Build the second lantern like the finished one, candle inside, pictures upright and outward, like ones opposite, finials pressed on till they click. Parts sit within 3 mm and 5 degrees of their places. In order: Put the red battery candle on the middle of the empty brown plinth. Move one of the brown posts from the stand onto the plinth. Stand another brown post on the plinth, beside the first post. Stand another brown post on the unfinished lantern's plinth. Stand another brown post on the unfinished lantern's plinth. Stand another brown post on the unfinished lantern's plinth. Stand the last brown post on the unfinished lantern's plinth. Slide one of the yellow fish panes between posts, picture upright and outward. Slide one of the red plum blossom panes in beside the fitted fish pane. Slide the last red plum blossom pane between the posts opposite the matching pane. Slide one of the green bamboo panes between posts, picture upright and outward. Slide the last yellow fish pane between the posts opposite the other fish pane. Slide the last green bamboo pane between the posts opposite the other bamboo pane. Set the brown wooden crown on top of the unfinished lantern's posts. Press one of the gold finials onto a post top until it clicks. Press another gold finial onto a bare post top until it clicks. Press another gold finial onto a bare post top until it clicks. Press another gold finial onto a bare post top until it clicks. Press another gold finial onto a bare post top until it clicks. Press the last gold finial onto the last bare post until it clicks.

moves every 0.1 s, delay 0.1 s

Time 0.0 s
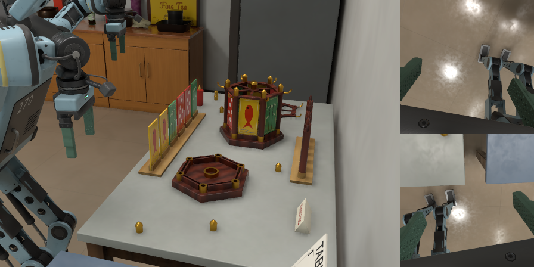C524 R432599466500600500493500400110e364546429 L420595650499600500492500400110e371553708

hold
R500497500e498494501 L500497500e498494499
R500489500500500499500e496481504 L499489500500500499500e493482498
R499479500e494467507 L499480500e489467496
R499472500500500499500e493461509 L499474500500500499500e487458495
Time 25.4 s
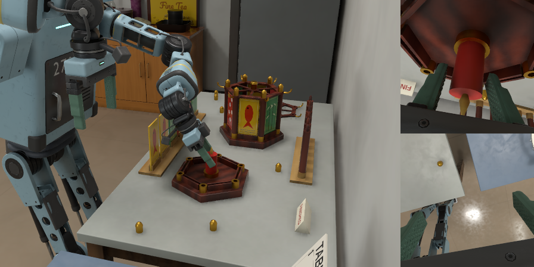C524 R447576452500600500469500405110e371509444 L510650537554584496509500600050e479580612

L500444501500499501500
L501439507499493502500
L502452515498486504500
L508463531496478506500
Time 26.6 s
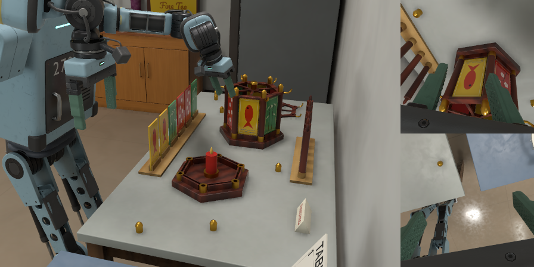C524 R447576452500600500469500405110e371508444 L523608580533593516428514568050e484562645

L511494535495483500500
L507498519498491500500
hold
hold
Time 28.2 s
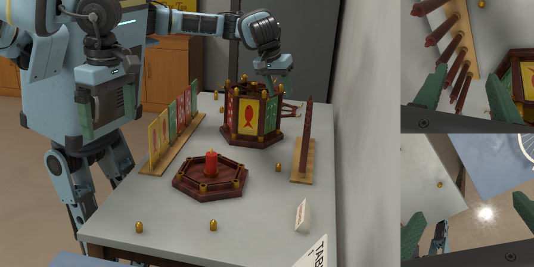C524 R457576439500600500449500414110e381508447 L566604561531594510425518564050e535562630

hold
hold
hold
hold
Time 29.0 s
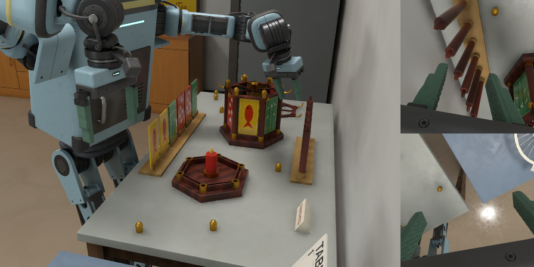C524 R458576437500600500446500416110e383508447 L571604556532594509427518566050e542562626

hold
hold
L508503514499492502492
L516505529498484504500
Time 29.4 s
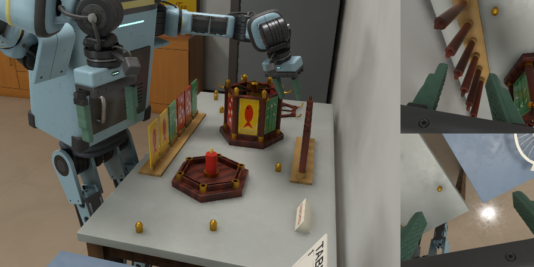C524 R458576437500600500446500416110e383508447 L571604556532594509427518566050e542562626

L522508540497477507500
L525509545496473508500
L527509548495471507500
L527509548494470507500
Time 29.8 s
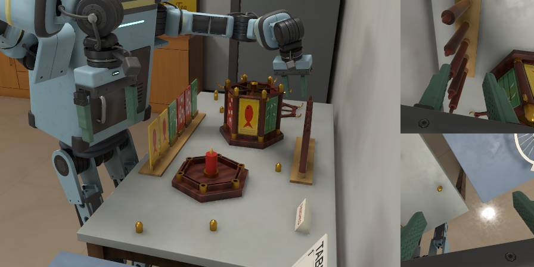C524 R458576437500600500446500416110e383508447 L581607574518597514407512533042e540564638

L527509547493470506500
L528509546493470505500e495499521
L528509544492470504500
L527509542492472503500
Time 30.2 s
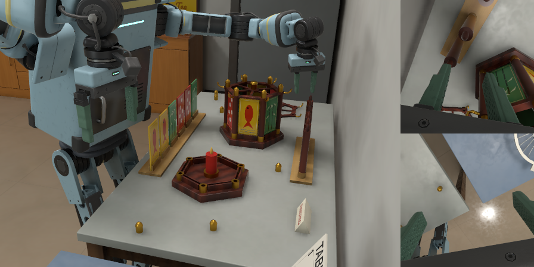C524 R458576437500600500446500416110e383508447 L593611595504600508401505487042e538564647

L521512533494478502500
L515513523496485501500
L508508512498492500500
L502503504
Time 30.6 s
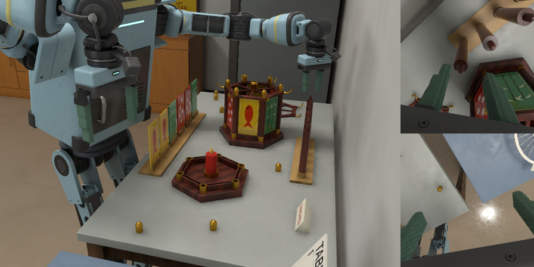C524 R458576437500600500446500416110e383508447 L601616608500600500409500458042e537566650

hold
hold
L501517500
L501533502
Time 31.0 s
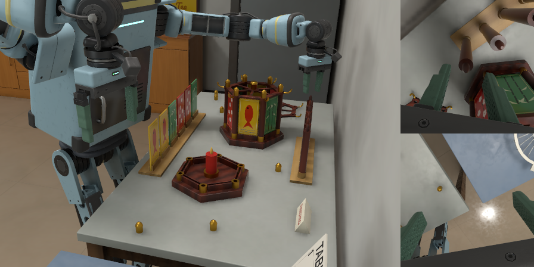C524 R458576437500600500446500416110e383508447 L601616608500600500409500458042e537566650

L500538502
L500533500
L500528499
L500522500
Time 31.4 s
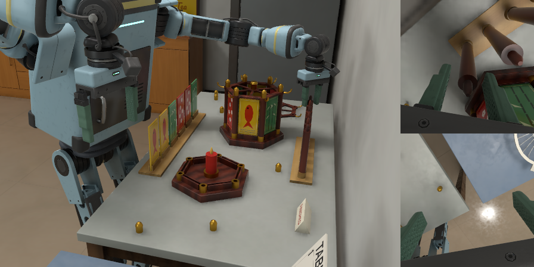C524 R458576437500600500446500416110e383508447 L601632609500600500409500458042e536573649

L500512500
L500504500
hold
hold
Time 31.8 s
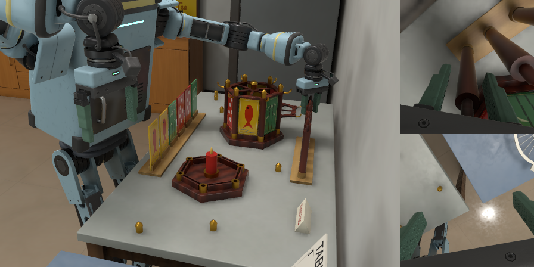C524 R458576437500600500446500416110e383508447 L601637609500600500409500458042e536574648

L500500500500500500460
L500500500500500500460
L500500500500500500467
hold
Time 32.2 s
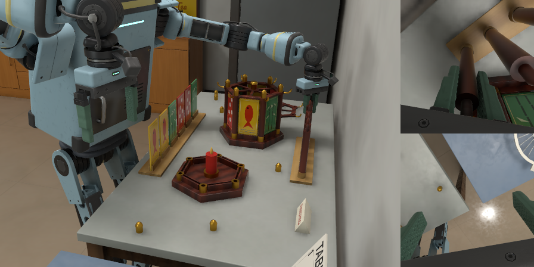C524 R458576437500600500446500416110e383508447 L601637609500600500409500458021e536574648

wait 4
L500479500e502489504
L498458500e502481507
L493446498500498500500e500479510
L485446496500496500500
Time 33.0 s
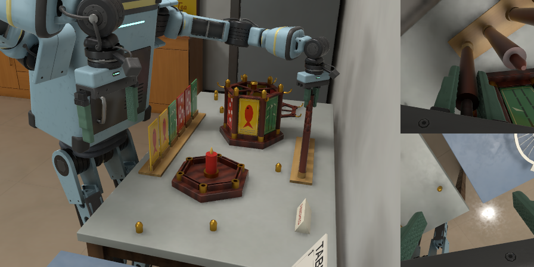C524 R458576437500600500446500416110e382508447 L600625608500600500409500458021e536568651

L474449491500495501500
L466449487500495501500
L461450485500495500500
L459452484500494500500
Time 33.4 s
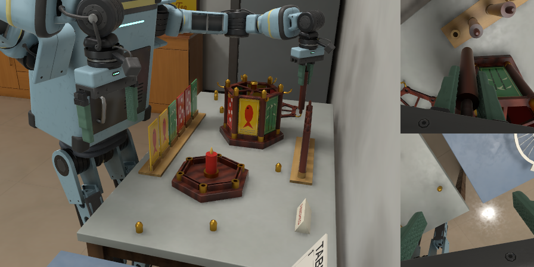C524 R458576437500600500446500416110e383508447 L591605605500600500412500452021e535563656

L458453482500494500500e499480505
L456457480500494501500e500472503
L451469476500494501500e499474503
L446484473500495501500e501484498
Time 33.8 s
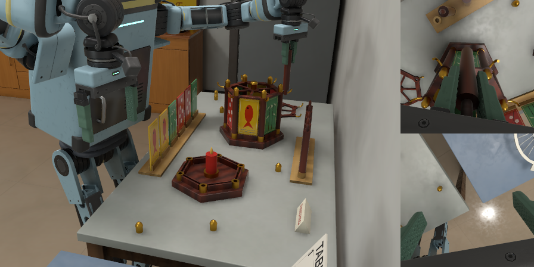C524 R458576437500600500446500416110e383508447 L573585597501600500417501444021e534554659

L444499470500495501500e503494493
L445512469500494501500
L448521468499494501500
L449527467499494500500
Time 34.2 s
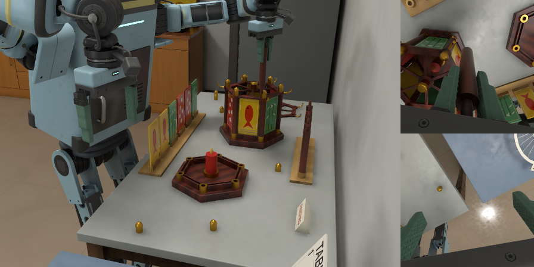C524 R458576437500600500446500416110e383508447 L547584583501600501423501437021e536551654

L450530466500494500500
L451530465500495501500
L452529464499495501500e509510460
L454528464499494500500e508510455
